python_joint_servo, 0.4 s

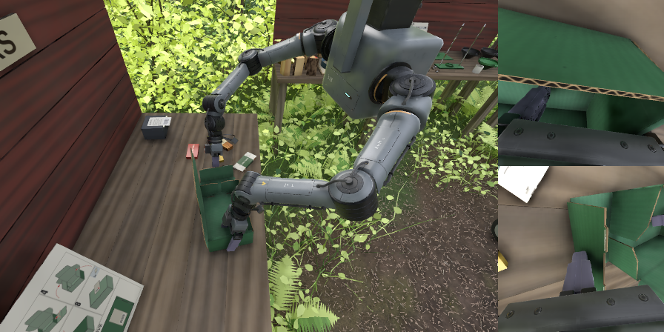R joints 65 27 -88 73 -49 -1 127, 567 -47 51, 12 49 -86, -7 87 49, 0. L joints 69 41 -98 84 -52 -30 127, 572 272 23, 36 9 -93, -3 100 8, 93. Torso joints 448. Base. Camera 626 721 855, -19 -67 -72, -97 25 2
right.servo_j([1.137, 0.471, -1.528, 1.278, -0.862, -0.010, 2.216])
right.gripper.move(0.000)
left.servo_j([1.204, 0.717, -1.712, 1.465, -0.913, -0.530, 2.216])
left.gripper.move(0.093)
torso.move(0.448)
base.move(0.000, 0.000, 0.000)

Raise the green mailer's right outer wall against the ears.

right.servo_j([1.150, 0.366, -1.594, 1.199, -0.937, -0.162, 2.269])
left.servo_j([1.190, 0.690, -1.729, 1.445, -0.923, -0.554, 2.222])
left.gripper.move(0.094)
torso.move(0.447)
